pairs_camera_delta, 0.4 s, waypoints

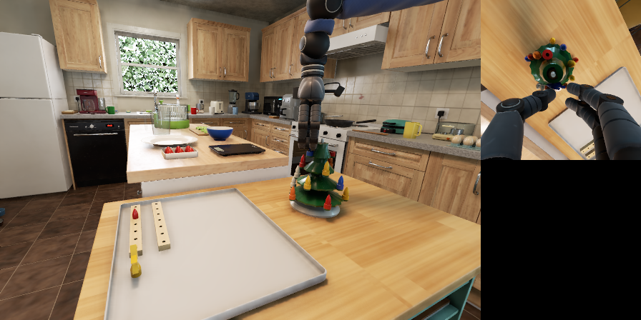R 195 -53 645, -2 99 15, -29 14 -95, 18, tips 0 -21 176, 15 20 178, -15 19 178. Base. Camera 318, 3 -96 -26

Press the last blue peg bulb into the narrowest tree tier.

position x=-3 y=-1 z=+0 rotation rx=+0.4 ry=+0.9 rz=+0.4 grip=+25 thumb thumb_x=+0 thumb_y=-13 thumb_z=+0 index index_x=+0 index_y=+13 index_z=+0 middle middle_x=+0 middle_y=+13 middle_z=+0 | base forward=+0 left=+0 turn_left=+0.0
